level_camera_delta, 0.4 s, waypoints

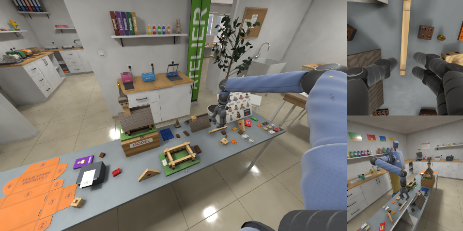R 376 678 757, 1 100 -5, 39 -5 -92, 28, tips 0 -26 177, 15 24 178, -15 24 178. Base. Camera 767, 0 61 79, 100 0 0

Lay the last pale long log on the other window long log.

R505507505499501499499t500501499i500499500m500499500 B500500500
